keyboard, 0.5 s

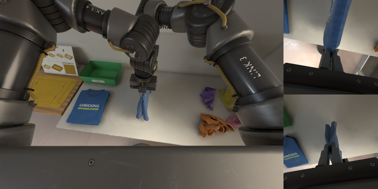R 40 405 515, 0 100 0, 99 0 -13, 8. L 7 404 272, 0 100 0, 99 0 -13, 6. Base. Head 0 56. Camera 786, 0 83 56, 100 0 0

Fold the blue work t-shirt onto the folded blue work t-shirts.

R> d20 r4 s2 e12 x2 L> a28 r5 w10 e12 x6
